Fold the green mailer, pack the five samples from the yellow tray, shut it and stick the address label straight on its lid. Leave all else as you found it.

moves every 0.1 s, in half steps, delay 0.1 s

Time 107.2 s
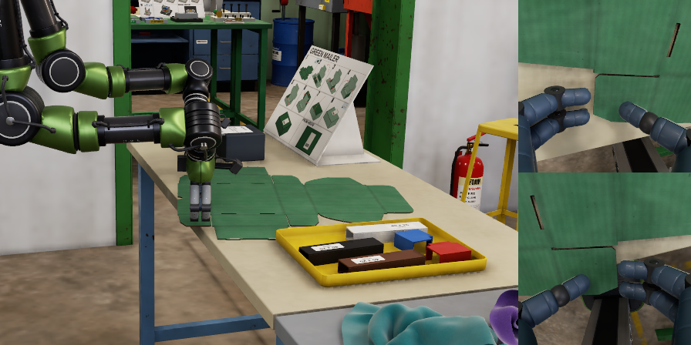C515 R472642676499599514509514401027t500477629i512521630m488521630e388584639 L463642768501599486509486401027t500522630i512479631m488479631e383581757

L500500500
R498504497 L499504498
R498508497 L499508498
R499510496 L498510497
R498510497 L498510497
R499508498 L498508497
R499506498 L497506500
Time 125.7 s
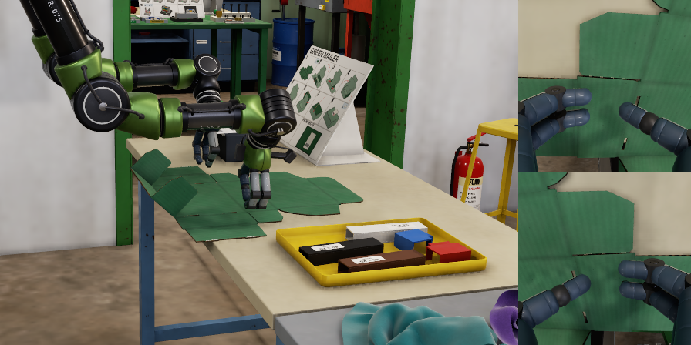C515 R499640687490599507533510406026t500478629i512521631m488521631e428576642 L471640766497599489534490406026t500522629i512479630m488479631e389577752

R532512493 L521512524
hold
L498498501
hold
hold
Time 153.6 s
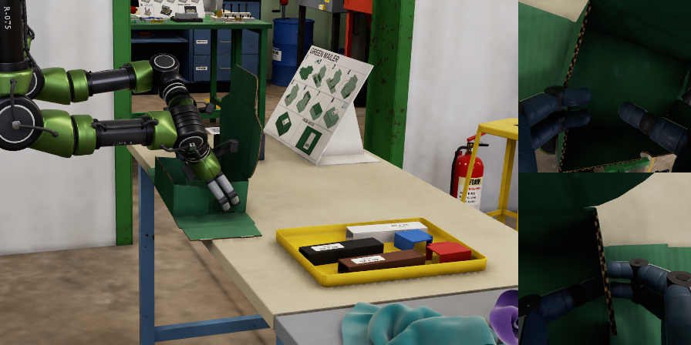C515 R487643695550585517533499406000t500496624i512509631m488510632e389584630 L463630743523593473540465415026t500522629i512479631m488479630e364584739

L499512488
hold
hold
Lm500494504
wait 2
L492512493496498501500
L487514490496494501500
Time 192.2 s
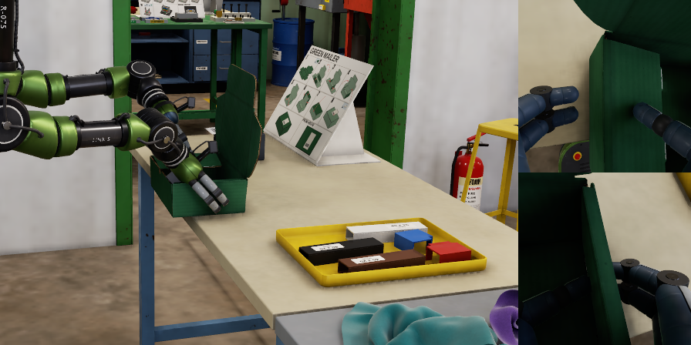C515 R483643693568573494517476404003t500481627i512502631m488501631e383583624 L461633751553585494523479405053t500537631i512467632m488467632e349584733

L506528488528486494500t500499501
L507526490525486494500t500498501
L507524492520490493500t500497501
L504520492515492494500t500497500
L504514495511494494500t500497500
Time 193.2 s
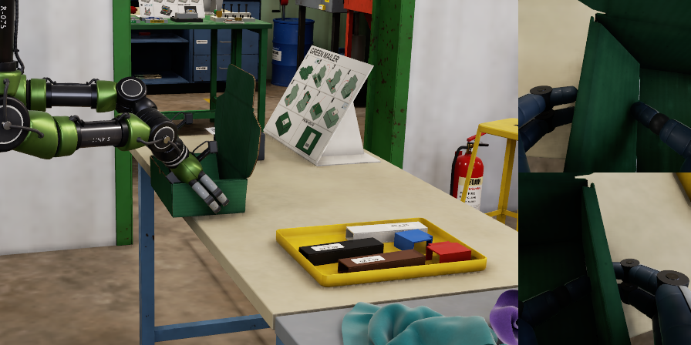C515 R483643693568573494517476404003t500481627i512502631m488501631e383583624 L463640748558579521534500406050t500534632i512467632m488467632e342583732

Lt500499499
L500502500t500501500i500504498m500504498
L504506499501502504500m500505498
L507510500502502509500i500504499
L505512504501502512500i500505500m500505500
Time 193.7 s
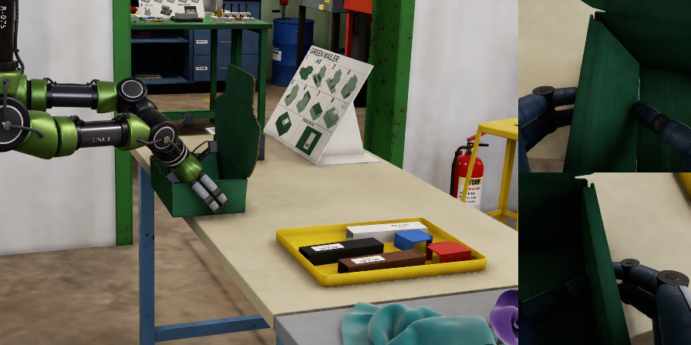C515 R483643693568573494517476404003t500481627i512502631m488501631e383583624 L464641748556580521534501406047t500535631i512471630m488471631e344583733

L502512506501500512500i500505500m500501500
L499510508500498510500t500495499i500502499m500502499
L499508508502496509500t500487495i500505497m500507497
L497506510504496505500t500480491i500510495m500512495
L499502508505496504500t500485493m500509496
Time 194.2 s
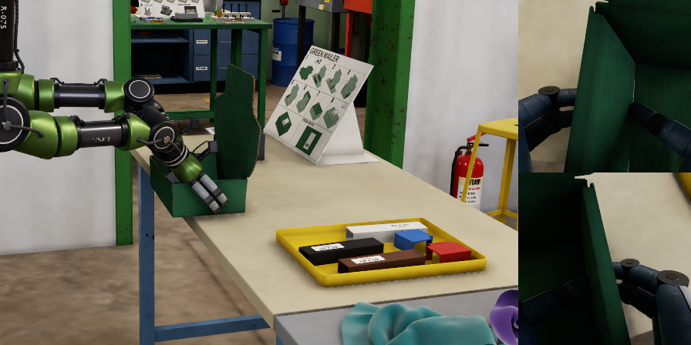C515 R483643693568573494517476404003t500481626i512502631m488501631e383583624 L464643750550584522535504406030t500525627i512477628m488477628e347584734

L496500508t500488494i500512497m500512497
L496498505t500492497i500512497m500512497
L495498506499502498500t500495500i500509499m500509499
L496498505496504498500t500494499m500508498
L495498506490506497500t500494499m500506498
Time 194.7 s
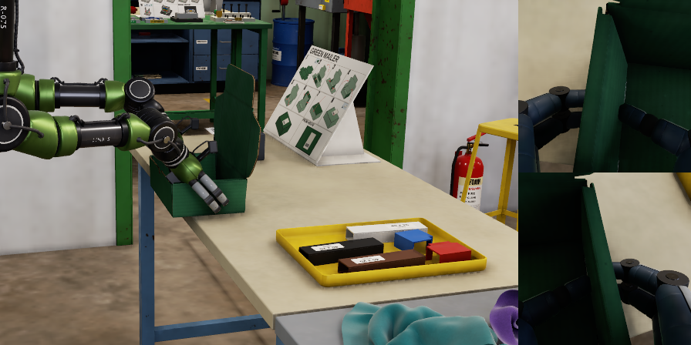C515 R483643693568573494517476404003t500481627i512502631m488501631e383583624 L463643751550584523535504406020t500521627i512484628m488484629e347584733

R500500500 L495498506486510495500t500491496i500507497m500507497
L495498506481512494500t500489495i500508496m500508496
L495498506477516492500t500487493i500508496m500509496
L495498506474518492500m500508496
L495498506473520490500t500484492i500509496m500509496
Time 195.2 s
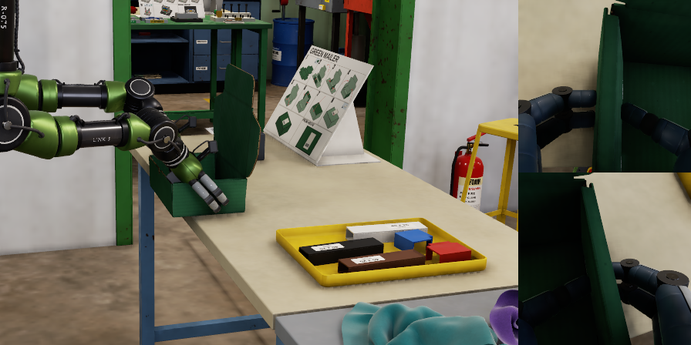C515 R483643693568573494517476404003t500481627i512501631m488500631e384583624 L463643752555584506526490404019t500522628i512486627m488486628e349584733

L496496505473520490500i500509497
L496494505474518489500t500484492
L497496502481514492500t500485492i500508498m500508498
Lt500488494i500507499m500507499
Lt500493498i500506500m500505500
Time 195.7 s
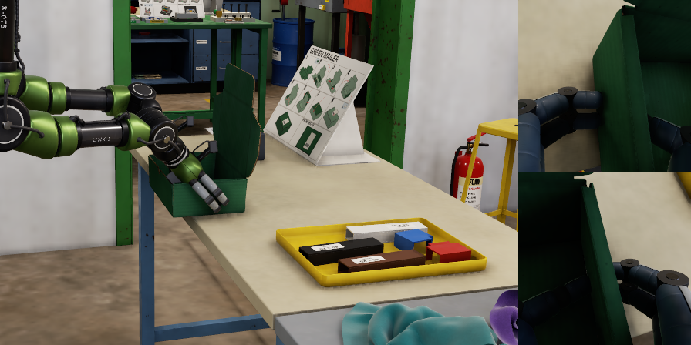C515 R483643693568573494517476404003t500481627i512501631m488500631e384583624 L463643752559579487514474405008t500515627i512490626m488490626e354584735

Lt500493497i500505499
R499500498 Lt500491496i500506499m500506499
Li500507498m500507498
hold
L499496498t500490494i500508497
hold
L498496497
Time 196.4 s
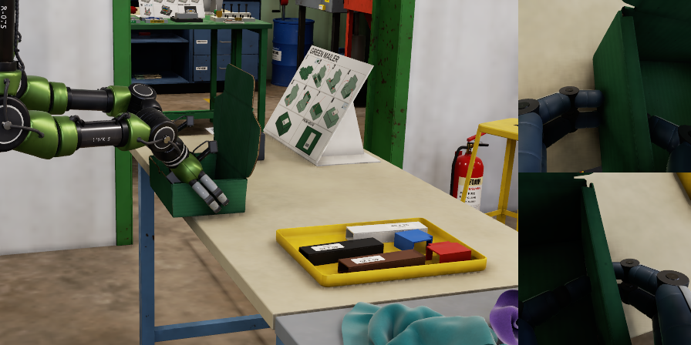C515 R483643693568573494517476404003t500481627i512502631m488501631e383583624 L463643752559579486513473405007t500515629i512491629m488491629e354584735

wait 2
Lt500488492i500509495m500508496
Lt500486491i500510495m500509495
L499500498503496500500t500487492i500509495m500509496
L499504498512492499500t500489493i500508496m500508497
L499504498520488497500t500491495i500507497m500507498
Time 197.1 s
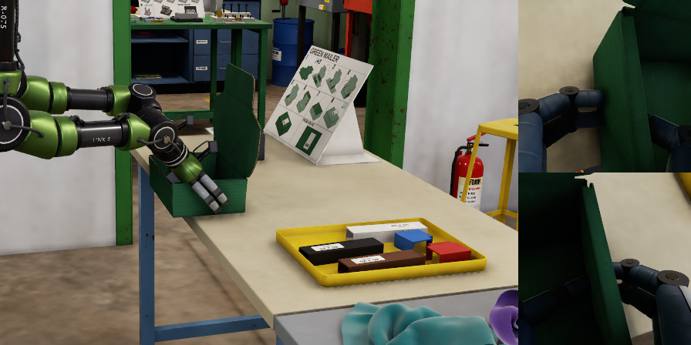C515 R483643693568573494517476404003t500481626i512501631m488501631e383583624 L463643752559580488515474404007t500515629i512491629m488491628e353584734

L499504498525484496500t500492495i500506497m500506498
L499506498526484495500t500493496m500505498
L499508498525484496500
Ri500489493 L500510500524484495500t500494497i500505497
L500514500521484494500t500495498m500504499
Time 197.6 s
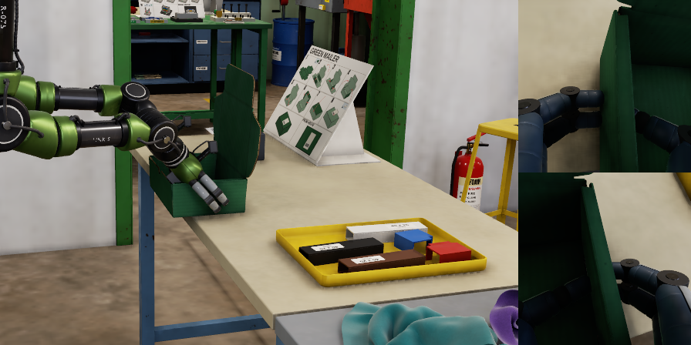C515 R483643693568573494517476404003t500481627i512501631m488501631e384583624 L463643753561578510526492404005t500514628i512491629m488491628e345583732

L498516501520486497500
L498518501518486501500i500504498
L498522501520484503500t500494497i500502500
L500524500520482503500
L500526503521480502500m500502499
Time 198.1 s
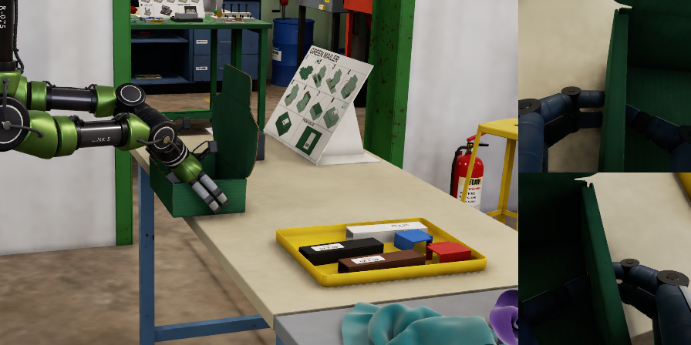C515 R483643693568573494517476404003t500481627i512502631m488501631e384583624 L463643753560577524534503406005t500514628i512492628m488493628e343583732

L501528504523480500500
L501526504520484500500
hold
hold
L498512504
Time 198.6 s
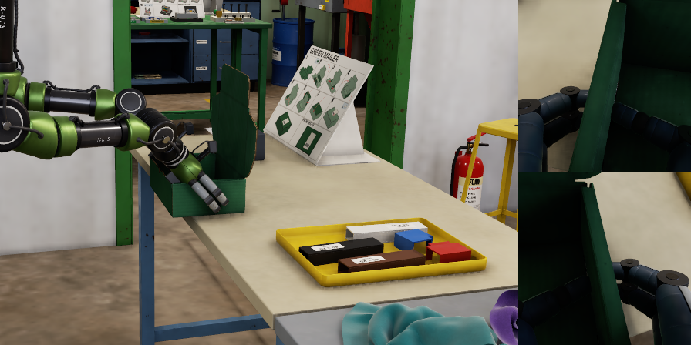C515 R483643693568573494517476404003t500481627i512501631m488500631e384583624 L463646754553575539544515411004t500513626i512491629m488491629e342583734

Rt500510495i500491494m500490493
Rt500508496i500492495m500491494
R503500500t500510495i500490494m500490493 L501510504t500492497i500506497m500506497
R508500501t500512494i500489493m500489492 L504504505t500491496i500507496m500507497
R522498503t500509496i500492495m500492494 L520500507i500508496m500508497
R545498506m500491494 L543500510
R566498508t500511495i500491494m500490493 L564498512m500508496
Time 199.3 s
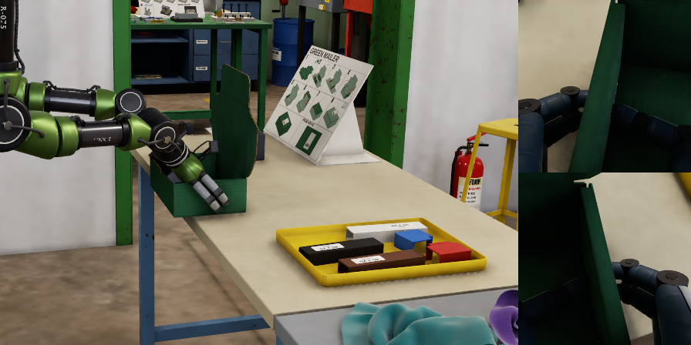C515 R485643693568573494517476404004t500480627i512501631m488500631e386584626 L465645754553575539544515411004t500513626i512492629m488492629e345584734

R580498510t500512494i500490493m500489492 L578500514t500491495
R586500511 L585500514
R587498510500498500500 L587500513502498496500
R589498509 L587500513
R589498509 L587500513
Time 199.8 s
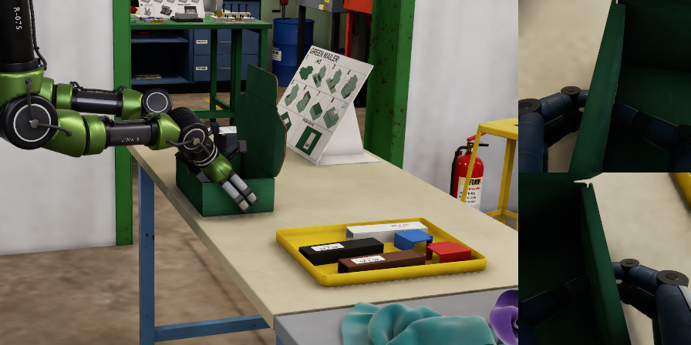C515 R501643696568573494518476404003t500481627i512501631m488500631e396584634 L480645756553575540544516412004t500513626i512492629m488492629e359584736

R573498508 L571498512
R544498505 L543500508
hold
hold
hold
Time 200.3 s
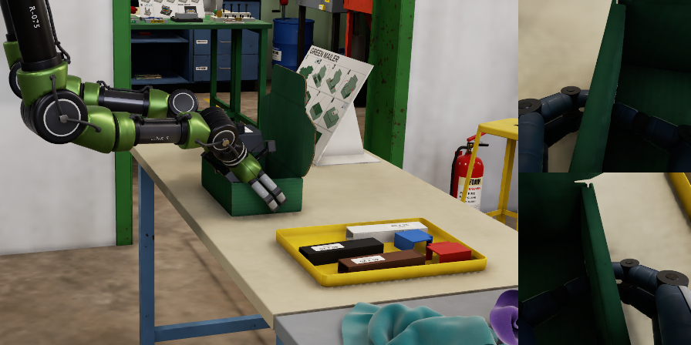C515 R514643698568573495518476405003t500481627i512501631m488500631e406583640 L493645758553575540544516412004t500513626i512492629m488492629e372583738

hold
B500497503
B502487512
Rt500511495i500491494m500491493 L498500501502498499500 B505474525
R502500493i500490494m500490493 B507461537
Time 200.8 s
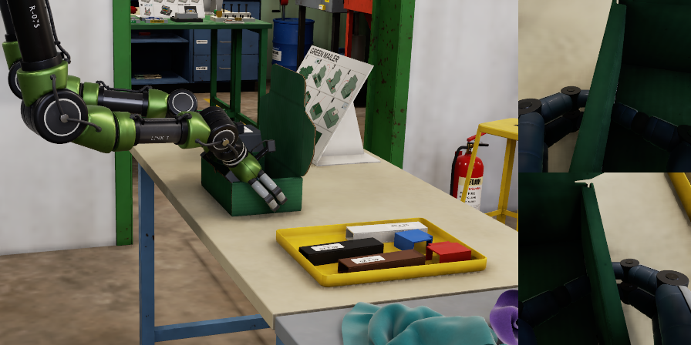C515 R514643698568573496519476405003t500481627i512501631m488500631e408583639 L493645759553574540546515412004t500513626i512492629m488492629e372583737

Rt500512494i500490493 B509450546
B510443553
B511440556
B511440556
B511444553
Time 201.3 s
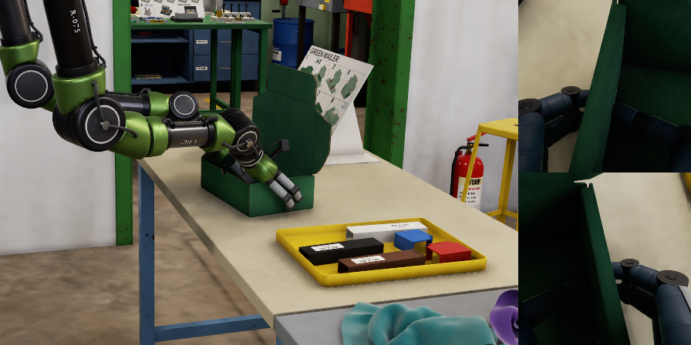C515 R524643702568573509538476410003t500481627i512501631m488500631e433583623 L491645757544574550562516423004t500513626i512492629m488492629e377583711

B510451546
B507461537
B504474525
B502488512
hold
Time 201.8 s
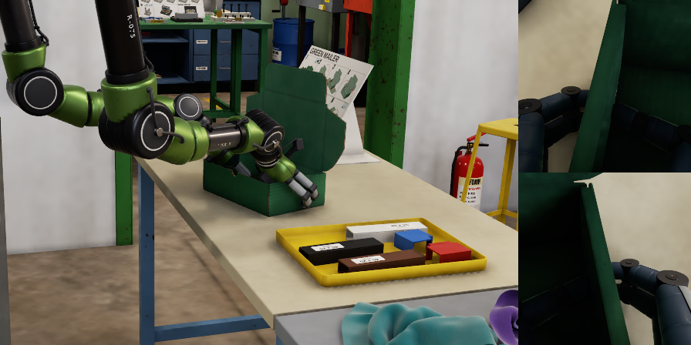C515 R530643707566573518549477416003t500481627i512501631m488500631e448583617 L490645757536575556572516432004t500513626i512492629m488492629e382583698

hold
hold
Lt500491496i500508495m500508495
hold
hold
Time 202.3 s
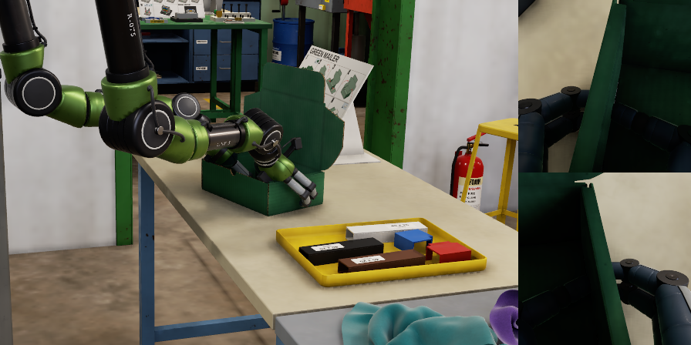C515 R530643708566573518550476417003t500481627i512501631m488500631e448583617 L490645758536574556572515432004t500513627i512492629m488492629e382583698

hold
hold
R497498500 L497498500500500500500
hold
hold
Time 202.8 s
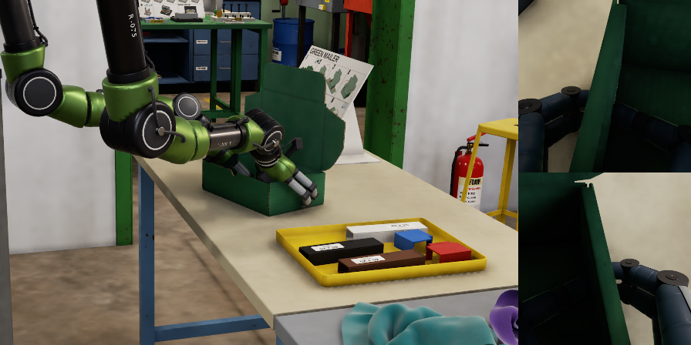C515 R530643708566573518550476416003t500481627i512501631m488500631e448583617 L490645757536575556572515432004t500513627i512492629m488492629e383583698

L500498500
Ri500490494 Lt500492496
Rt500506498i500495498m500495497 Lt500496499i500504498m500504498
Rt500499500i500499500m500499500 Lt500501500i500500501m500501500
Rt500498500i500501500m500501500 Lt500502500i500498500m500499500
Rt500498499i500503499m500503499 Lt500503499i500497499m500497499
Rt500497500i500504499m500504499 Lt500503500i500496499m500496499
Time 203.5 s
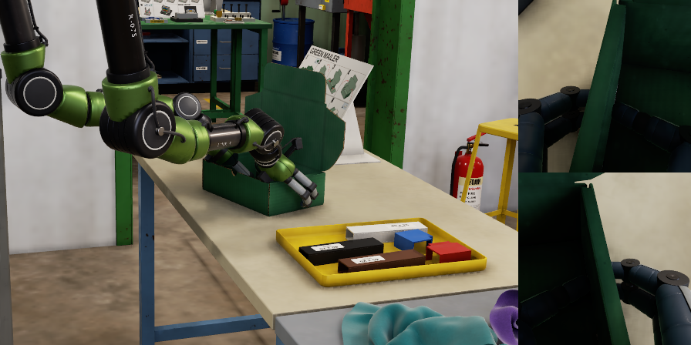C515 R530643708566573518550476417007t500478627i512503632m488502632e448583617 L490645758536575555572515432007t500515627i512490630m488491630e383583698

Rt500491502i500512499m500512499 Lt500509501i500489500m500488500
Rt500479514i500524499m500525500 Lt500520504i500482501m500481501
Rt500482517i500524502m500525503 Lt500520507i500480504m500480504
Rt500491510i500520502m500521503 Lt500512504m500486504
Rt500491506i500511502 Lt500508503
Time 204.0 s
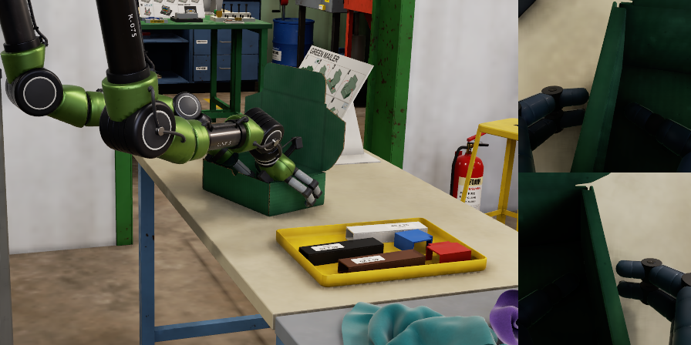C515 R530642708566573519550477416042t500465638i512523632m488523632e448583617 L490644758537574556572515432040t500530630i512474631m488473631e383583698

Rt500489503 Lt500507502i500497501
Rt500487503
Rt500486502 Lt500507502
Rt500485502 Lt500507502
Rt500484501 Lt500508502
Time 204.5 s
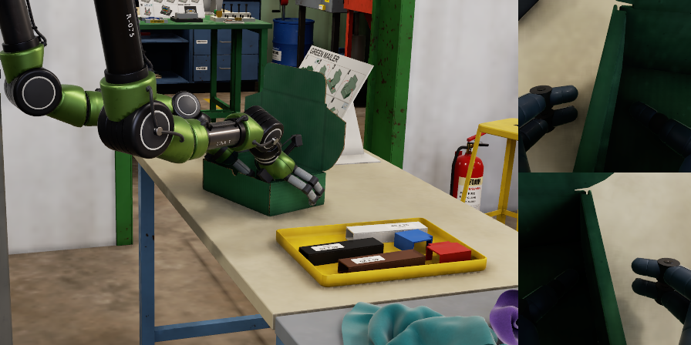C515 R530641708566573520550478416054t500463643i512534634m488534634e448583616 L490644757537574556572515432051t500534632i512466634m488466633e383583698

Rt500483501
Rt500483500 Lt500507502
Rt500483500
Rt500483500 Lt500507502
Rt500483500 Lt500507502
hold
Rt500484500 Lt500506502
hold
Lt500505502
hold
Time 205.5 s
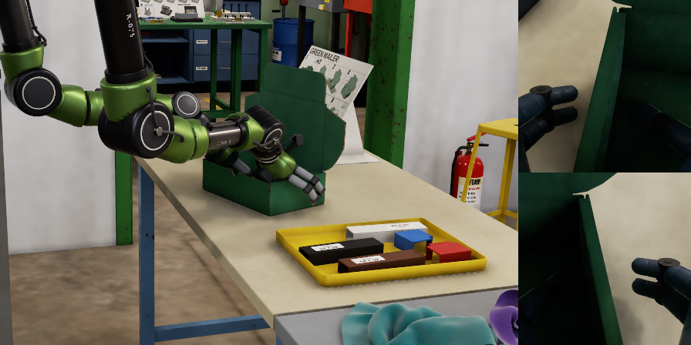C515 R530641708566573520550478416063t500455643i512534634m488534634e448583616 L490644757537574556572514432053t500536633i512466634m488466633e383583698

Rt500487500
Rt500488500
hold
Rt500489500 Lt500504502
hold
Rt500490500
hold
Rt500491500
hold
Rt500492500 Lt500504501
hold
Rt500492500
Rt500493500
Lt500503501
hold
hold
Rt500493500
hold
Rt500494501
R498516497
hold
Rt500494501
Rt500495501 Lt500503500
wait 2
Lt500502501
hold
R496504495 L497500500
R496486495 L496484498
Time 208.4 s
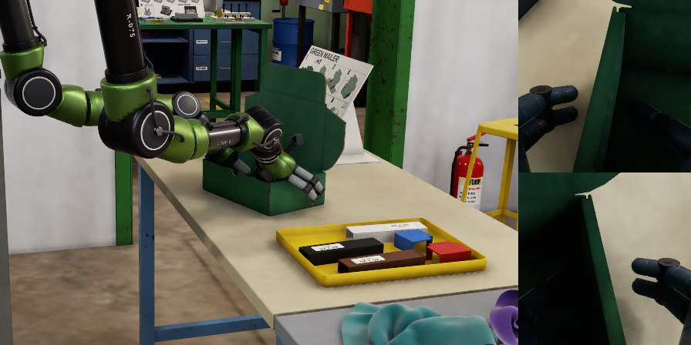C515 R530641708566573520550479416061t500456643i512534634m488534634e448583617 L490644757537574556572514432053t500536632i512466634m488466633e383583698

R491458492t500496500 L494460495t500501501
R487422490t500498500 L488434491
R483396480t500505497 L482414486t500498499
R483386470501504502500t500509494 L476404485
R493394450502508506500t500510492 L473400490499502496500
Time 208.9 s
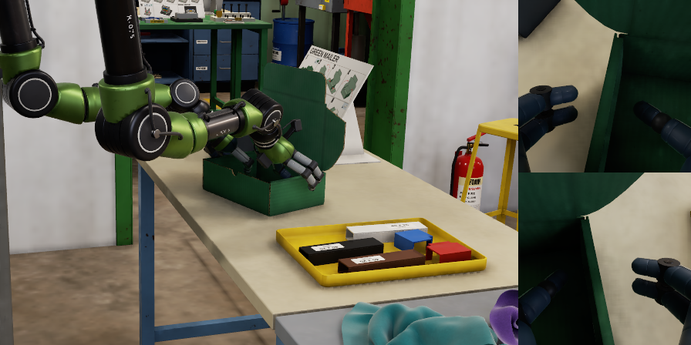C515 R528630706566573519550477417064t500453643i512534634m488534634e446583614 L488635756537575556572515432054t500537633i512466634m488466633e379583696

R509408431504514509500t500507492 L466400501497504492500t500499500
R523422413507518512500 L458398514496506488500
R530432400508522514500 L447398522495510486500
R534434392508524514500 L440396527495512484500
R535436389508524514500 L437396529498514481500
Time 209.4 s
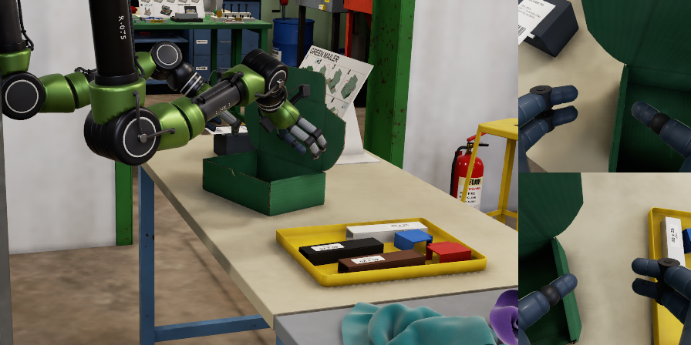C515 R530610691562577516543484411053t500464633i512534634m488534634e442584609 L481612757543573552570509429052t500535633i512466634m488466633e373584693

R535436389508524514500 L447396532500516480500
R533436390508524514500 L458396534503520478500
R535436389507524512500 L482394533506526478500
R536436391506524511500 L506394535509532478500
R536436391504524509500 L528392534510536480500
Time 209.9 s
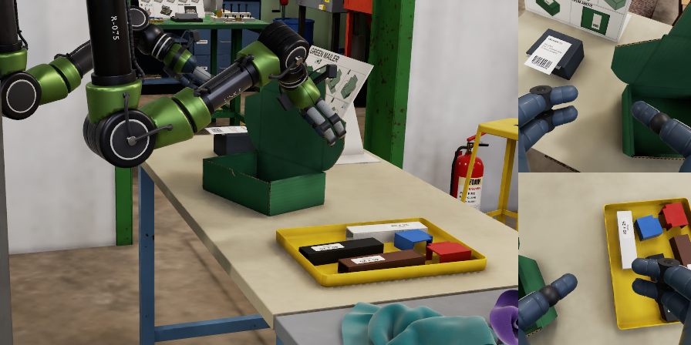C515 R538595664555583510526494404053t500464633i512534634m488534634e443584607 L471587765563564544558499419052t500535633i512466634m488466633e373584696

R536436391504522509500 L541394534510540480500
R535436389506522508500 L545394534510544480500
R535436389505520506500 L548394534512546479500
R526450411502516506500 L538414527510538483500
R515470446500510503500 L521450514
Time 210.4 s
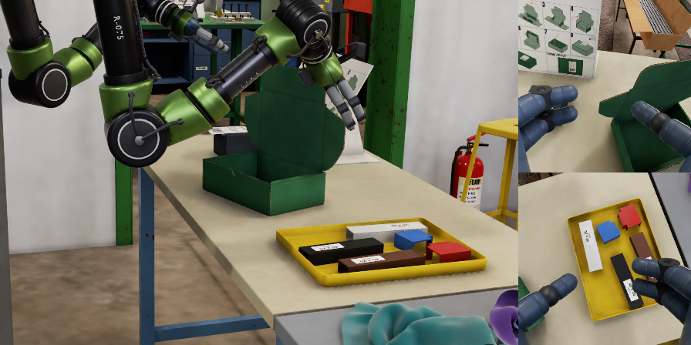C515 R545582643551586506512500401053t500464633i512534634m488534634e450583607 L480565771582551527533499405052t500535633i512466634m488466633e384580712

L505480504
L499494498502502499500
hold
hold
hold
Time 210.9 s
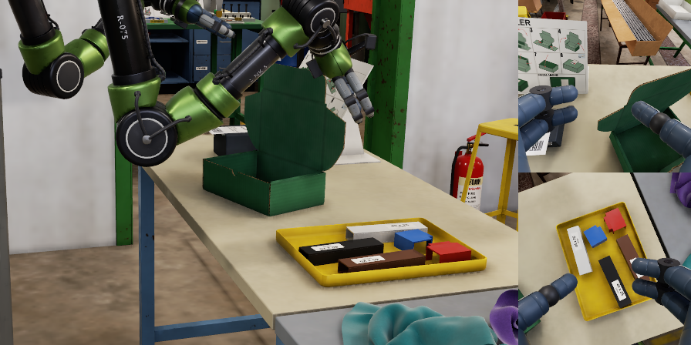C515 R547579636550586504507500400053t500464633i512534634m488534634e453583606 L483559773586547520523500403052t500535633i512466634m488466633e388577718

hold
hold
L497500500
hold
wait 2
Lt500503502i500497502m500497502
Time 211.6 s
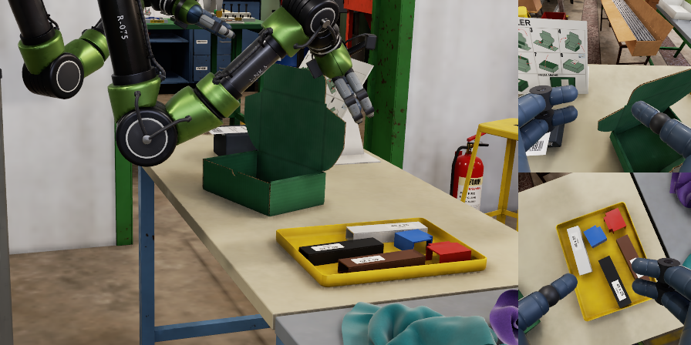C515 R548579636550586503507500400053t500464633i512534634m488534634e453583606 L483559773586547520523500403052t500535633i512466634m488466633e388577718

Lt500513509i500488509m500488509
Lt500526513i500474513m500474513
Lt500530510i500471510m500471510
Lt500523504i500477504m500477504
Lt500512501m500489501
Lt500507500i500493500m500493500
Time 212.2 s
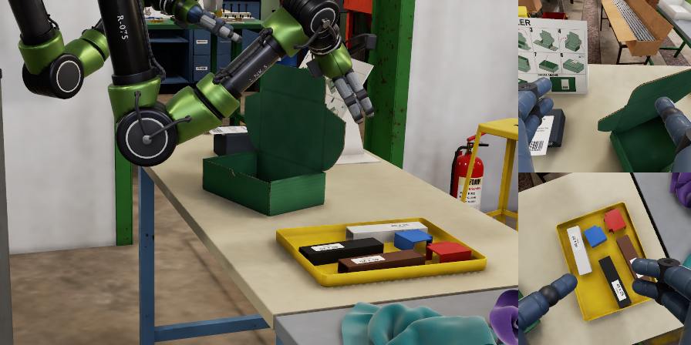C515 R548579636550586503507500400053t500464633i512534634m488534634e453583606 L483559773586547520523500403118t500568646i512433647m488433647e388577718

hold
Li500498500
Rt500498502i500503502m500502502
Rt500488509i500512509m500512509
Rt500474513i500526513m500526513
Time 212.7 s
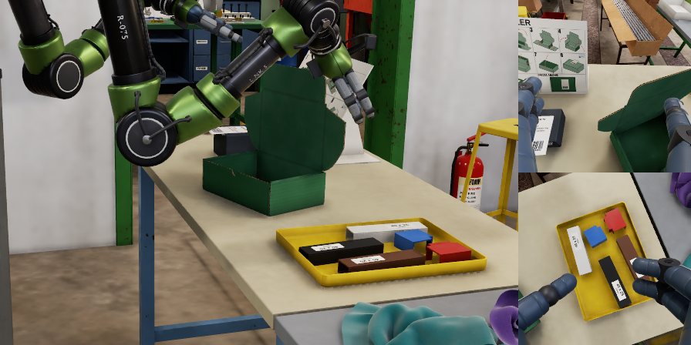C515 R548579636550586503507500400057t500463634i512536635m488536635e453583606 L483559773586547520523500403126t500575646i512426647m488426647e388577718

Rt500470510i500529510m500529510
Rt500476504i500523504m500522504
Ri500511501m500511501
Rt500493500i500507500m500507500
Rt500497500
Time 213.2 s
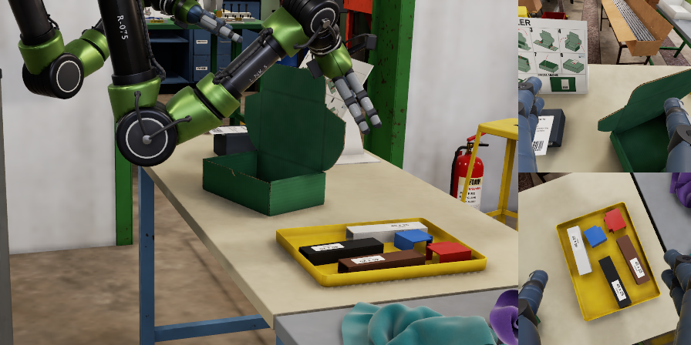C515 R548579636550586503507500400126t500426646i512572647m488572647e453583606 L483559773586547520523500403126t500575646i512426647m488426647e388577718

hold
R497504500 L497506500
R497518500e500518500 L497518500e501518502
R497538500e500536500 L497538500e501536502
R499554498e500550500 L499552498e500550500
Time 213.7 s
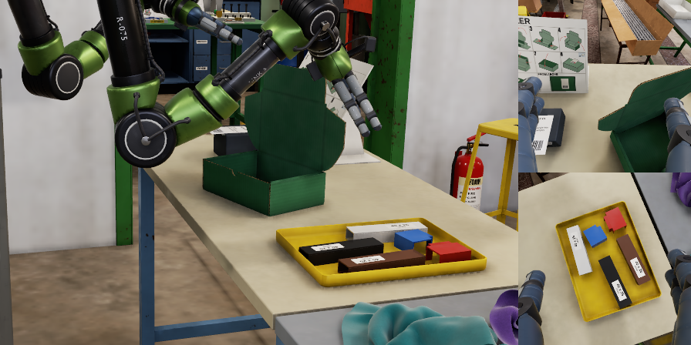C515 R547582636550587503507500400126t500425646i512574647m488574647e453585606 L482562773586547520523500403126t500575646i512426647m488426647e388580718

R500560500e497552500 L500558500e499552498
R499556498e497550500 L499556498e499550498
R499546498e503550500 L499548498e501548502
R499528498e511544502 L497530500e505542506
R499512498
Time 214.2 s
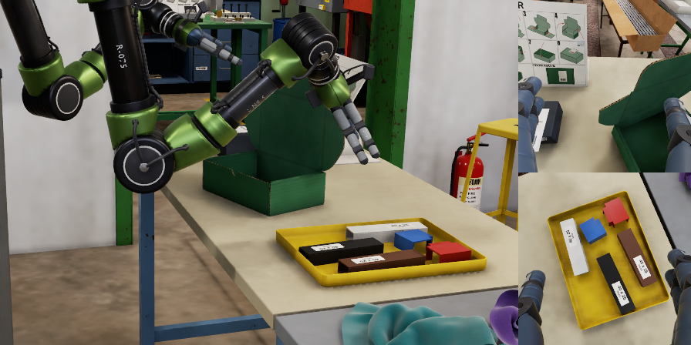C515 R548593636550587503507500400126t500425646i512574647m488574647e452595606 L483573773586547520523500403126t500575646i512426647m488426647e388589718

L499502498
hold
L498500497
hold
R497500500
